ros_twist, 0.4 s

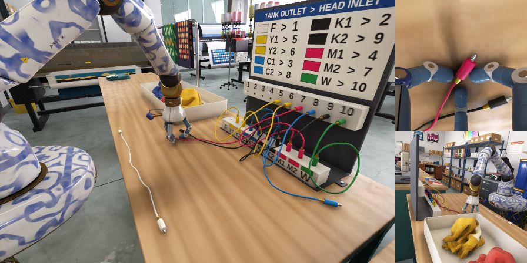R 524 170 820, 0 0 -100, 66 75 0, 24, tips 0 -20 133, 17 10 132, -17 10 133. Base. Camera 285 -487 1190, 41 80 -44, 88 -47 -3

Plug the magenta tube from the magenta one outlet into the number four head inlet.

twist: {linear: {x: -0.004, y: 0.002, z: 0.000}, angular: {x: 0.00, y: 0.00, z: 0.00}}
gripper: {position: 0.015}
thumb: {thumb_x: 0.000, thumb_y: 0.013, thumb_z: -0.001}
index: {index_x: -0.010, index_y: -0.005, index_z: 0.000}
middle: {middle_x: 0.012, middle_y: -0.006, middle_z: -0.003}
cmd_vel: {linear: {x: 0.000, y: 0.000}, angular: {z: 0.000}}
